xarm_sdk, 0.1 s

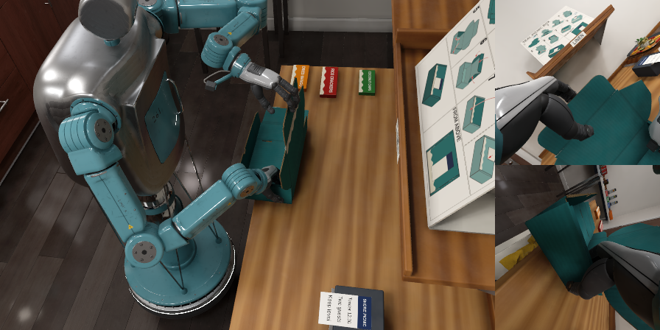R 477 -116 888, 47 -2 -88, 5 100 0, 18, tips 16 31 123, 21 64 125, 4 63 125. L 474 -14 1126, 44 -15 -88, -84 27 -47, 55, tips 15 -12 124, 21 -82 126, 4 -82 125. Base. Camera 622 -919 1977, -18 63 -76, 98 17 -10
right.set_servo_cartesian([476.6, -115.8, 888.0, 179.7, 28.1, 177.1])
right.set_gripper_position(156)
right.move_thumb(15.5, 30.9, 123.2)
right.move_index(21.1, 64.4, 124.7)
right.move_middle(4.5, 62.7, 124.8)
left.set_servo_cartesian([474.1, -13.7, 1126.0, -152.2, -0.2, -107.9])
left.set_gripper_position(486)
left.move_thumb(14.8, -12.2, 124.4)
left.move_index(20.8, -82.4, 125.9)
left.move_middle(4.2, -81.7, 124.9)
base.move(0.0, 0.0, 0.0)

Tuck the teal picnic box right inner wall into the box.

right.set_servo_cartesian([476.0, -116.7, 888.1, 179.8, 28.1, 177.1])
right.set_gripper_position(0)
right.move_thumb(17.5, 50.4, 116.7)
right.move_index(20.0, 52.1, 120.9)
right.move_middle(4.1, 54.3, 121.7)
left.set_servo_cartesian([474.1, -13.6, 1125.9, -152.2, -0.2, -107.9])
left.set_gripper_position(478)
left.move_thumb(15.4, -11.6, 123.7)
left.move_index(20.6, -81.6, 126.0)
left.move_middle(4.3, -82.3, 125.1)
base.move(0.2, 0.0, 0.0)
